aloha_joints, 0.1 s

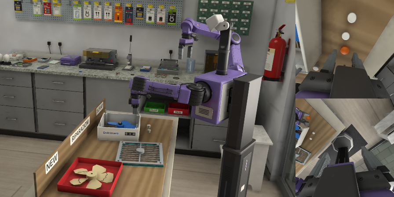R joints 154 34 65 94 96 128 -171, 408 -119 450, 0 0 -100, 0 -100 0, 94. L joints 98 33 68 84 -56 -87 114, 573 175 58, 0 0 -100, 65 -76 0, 46. Torso joints 721. Base. Camera -708 1564 787, 62 -73 -31, -75 -66 5
[1.716, 0.573, 1.180, 1.457, -0.977, -1.527, 1.993, 0.49, 2.692, 0.595, 1.137, 1.641, 1.676, 2.228, -2.993, 1.00, 0.721, 0.000, 0.000, 0.000]

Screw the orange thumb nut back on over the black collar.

[1.705, 0.568, 1.177, 1.447, -0.985, -1.515, 1.984, 0.45, 2.691, 0.594, 1.137, 1.640, 1.677, 2.228, -2.993, 1.00, 0.721, 0.000, 0.000, 0.000]
